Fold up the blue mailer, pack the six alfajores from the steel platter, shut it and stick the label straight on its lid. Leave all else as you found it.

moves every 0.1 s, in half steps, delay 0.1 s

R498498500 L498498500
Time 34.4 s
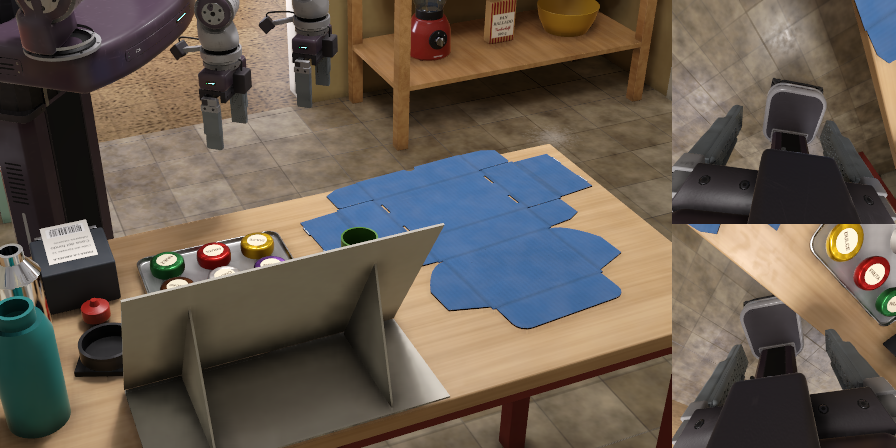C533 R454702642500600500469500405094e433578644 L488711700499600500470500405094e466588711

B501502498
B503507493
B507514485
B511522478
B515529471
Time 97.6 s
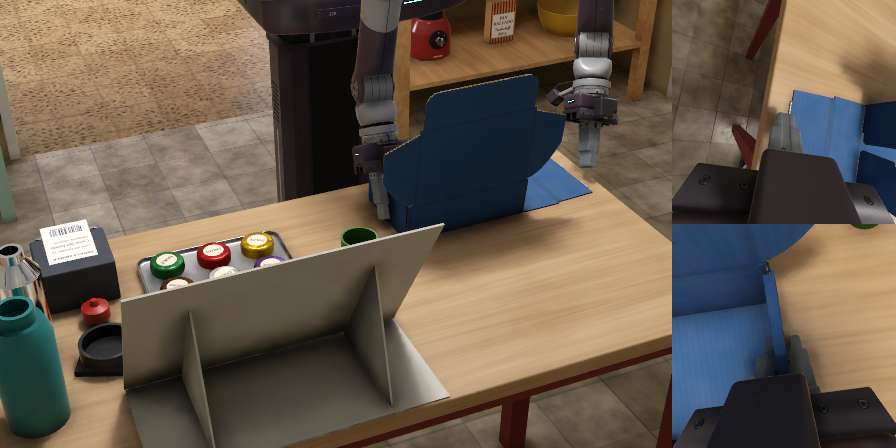C533 R524737627513586451409491460016e516618656 L618735668493581441414465463000e611620709

hold
hold
hold
hold
hold
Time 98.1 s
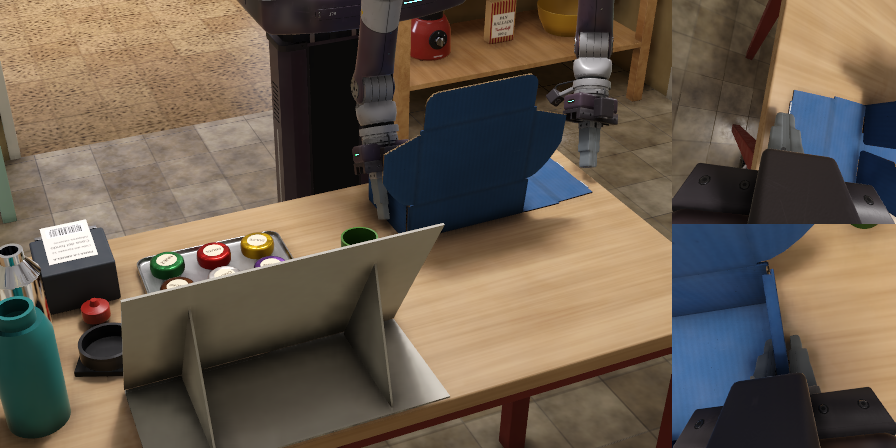C533 R524737627513586451409491460016e517618656 L618735668493581441414465463000e611620709

hold
hold
hold
hold
R496512500498502498490
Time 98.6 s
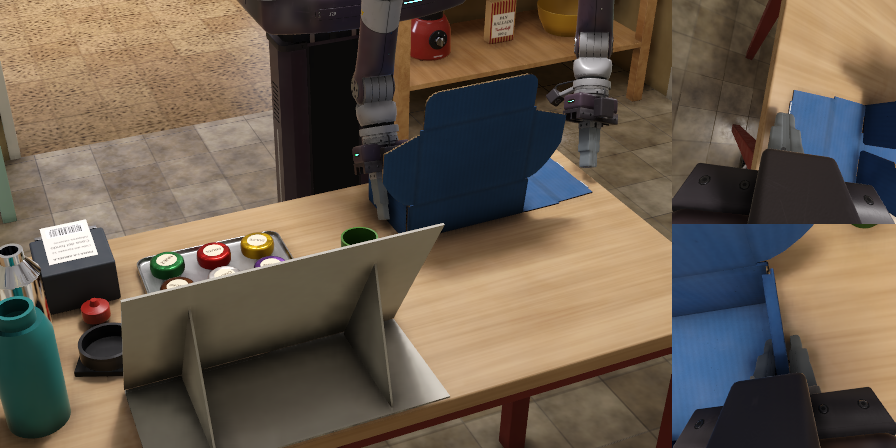C533 R524737627513586451409491461016e517619656 L618735668493581441414465463000e611620709

R498506502500502492500
R502500502500500488500
R502494502500498488500
R502492502500498492500
L498498502
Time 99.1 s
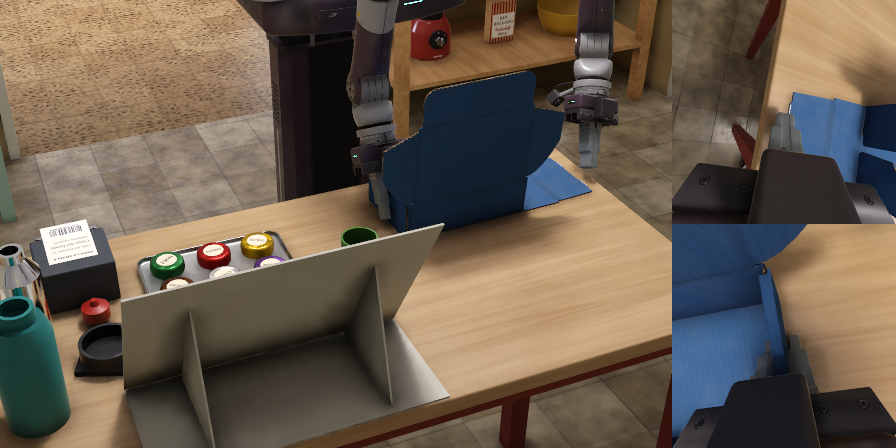C533 R525736627519586453408499461014e514618655 L618735667493581441414466463000e611620710

R498500502498500498493
R498500502498500498493
R498500500500500500493
R498500500
hold
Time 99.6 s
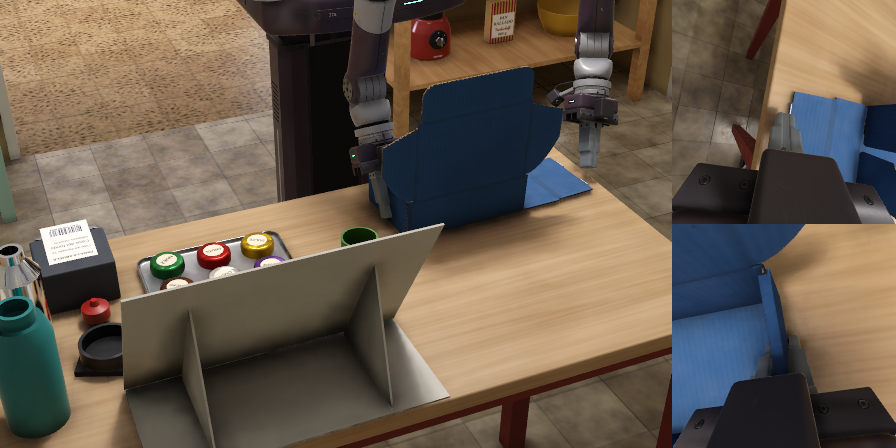C533 R525736627520586453408500461013e514618654 L618735667493581441414465463000e611620710

hold
hold
R498498500502500494500 L488496506
R496498500504500488500 L480496512500498498500
R496500500506500484500 L484496510
R496500502506498484500
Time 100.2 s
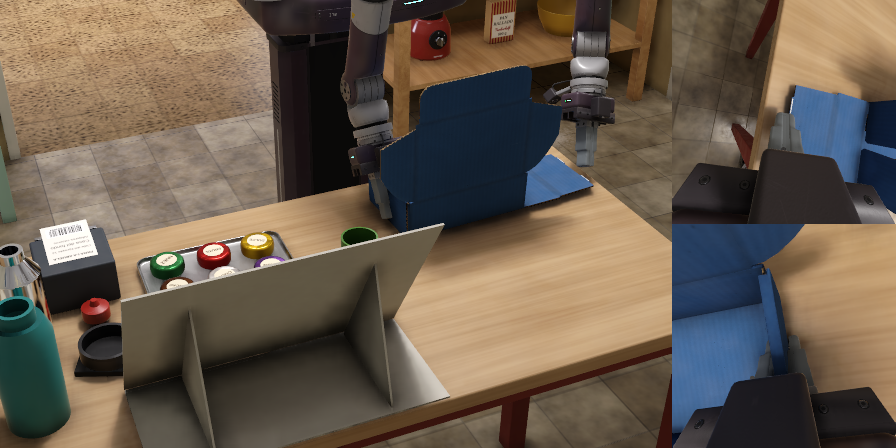C533 R525736627524586455408505461013e511618652 L615735669494581442414466462000e610619710

R496500500506498484500 L498498500
R498500500506498486500 L496496498
L478484490
L460470484500500498500
R498500500494500508500 L460456484504500490500
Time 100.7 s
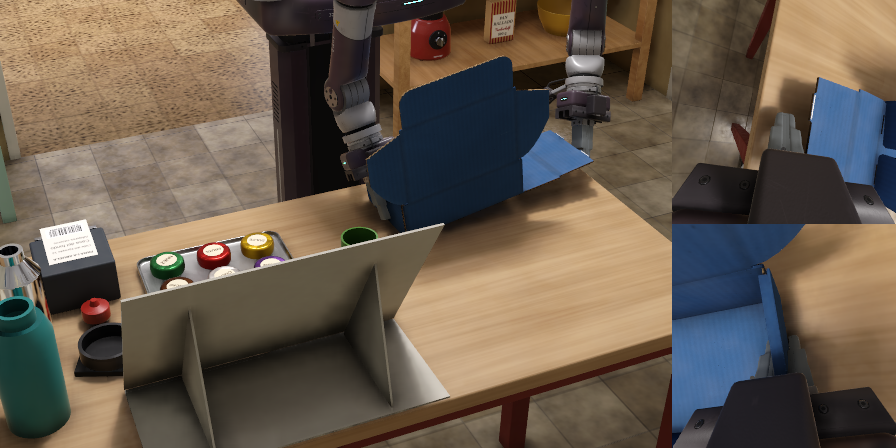C533 R524736627533585459410516460013e506618649 L613732667494581441414466462000e607616708

R502500502490500514500 L462448486508500482500
R506500502490500514500 L462450486512500474500
R504500502490498514500 L460456484514500470500
R504500502492498510500 L450462480512500472500
L440464476510500478500
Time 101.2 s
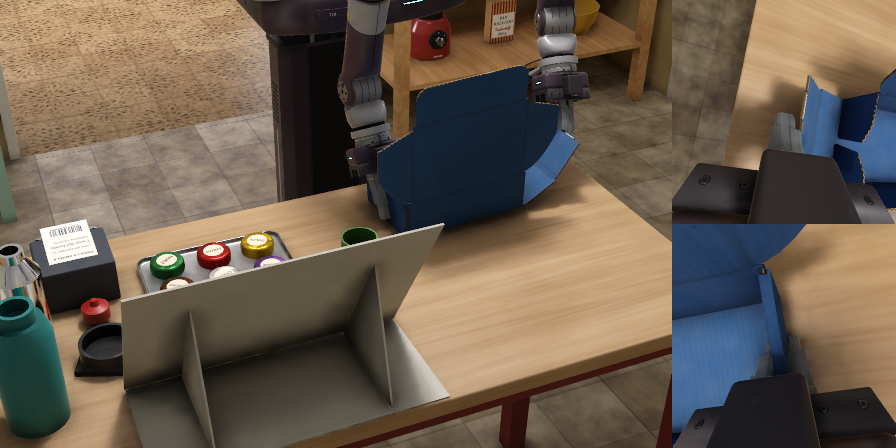C533 R524737627521586454408501460013e513618654 L603720663512585449409489460000e586602704

L434468474508500486500
L428474472506500492510
R500500500 L428484470
R500500500496500500500 L428494468500502498531
L436512472
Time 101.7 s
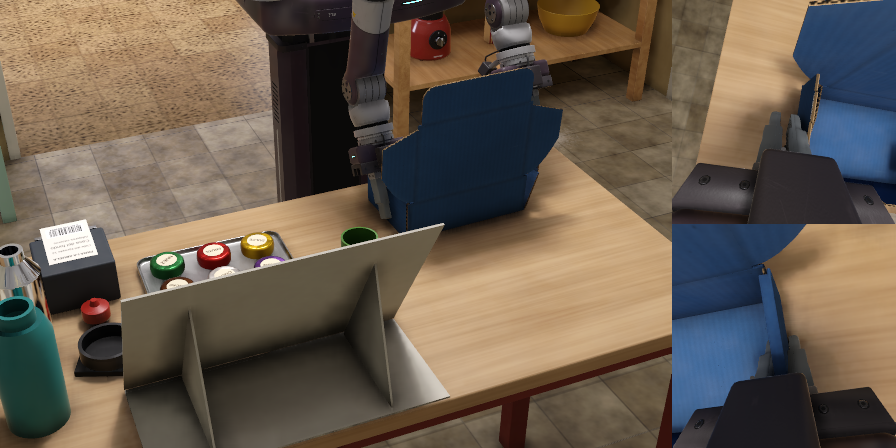C533 R525737627520586454408500460013e514618654 L586714656521586453409500459024e567597699

L446528478500500502528
L460536484
L472538490498502502512
L482534494
L488528496500500500492
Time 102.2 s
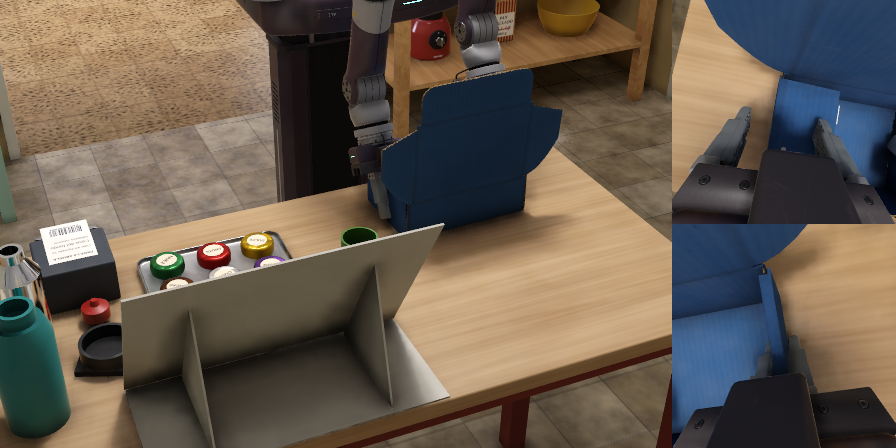C533 R524737627520586454408500460013e514618654 L575722651521586453409500459076e560605693

L492526500
L496528502500500500488
L502530504
L508532506500500500489
L510530506
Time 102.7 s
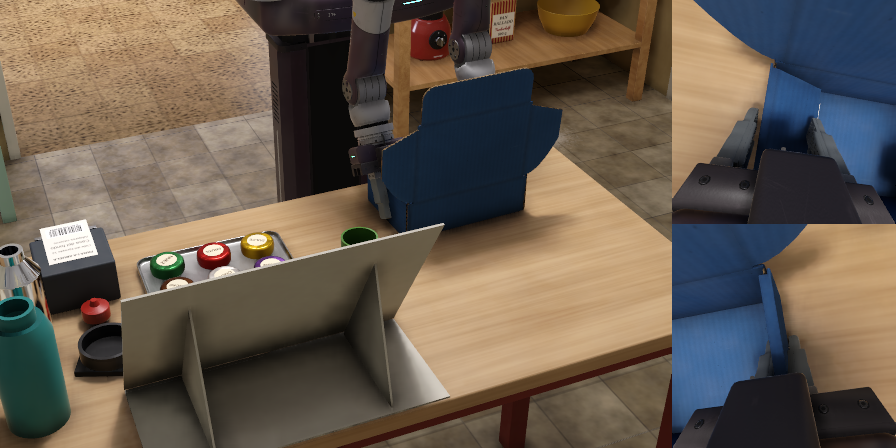C533 R524737627520587454408500460013e514618654 L574730651521586453409500459049e560612690

L510528506
L506516504
hold
hold
L502500502500500500487
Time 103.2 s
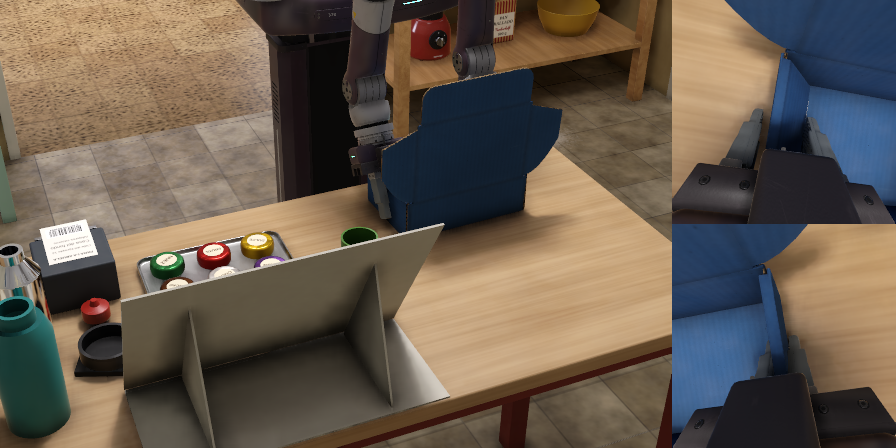C533 R524737627520586454408500460013e514618654 L575734651521586453409500459049e562616690

hold
hold
hold
hold
hold
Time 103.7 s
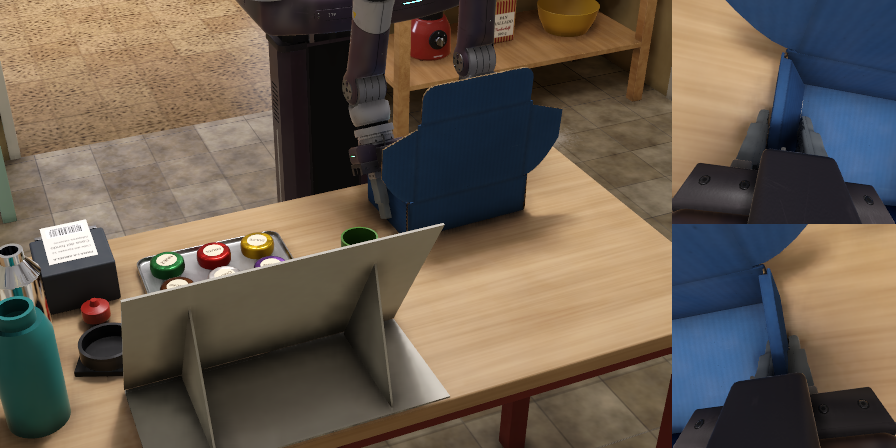C533 R525737627520586454409500460013e514618654 L575735651520586453409499459036e562616690

L500498502500500498464
L506500504
L508502506
L508502504502500496500
L506500504
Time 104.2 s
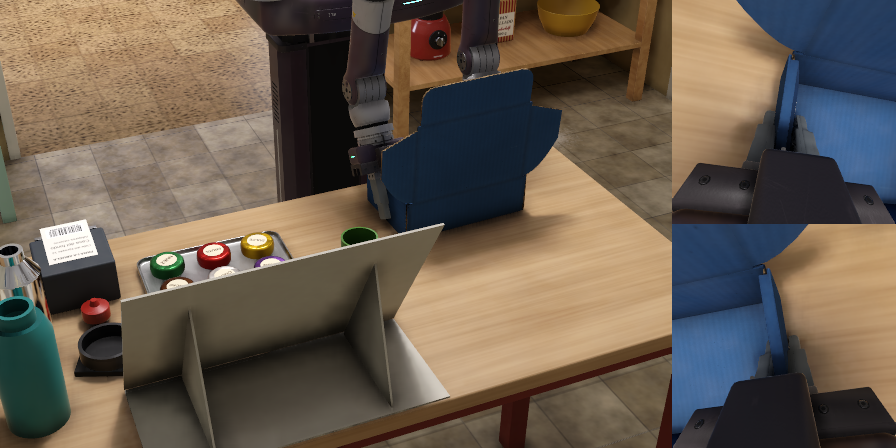C533 R524737627520587454408500460013e514618654 L577734652518586452409497460018e564616690

L502496502
L500494502
L500490500
L500490500
hold
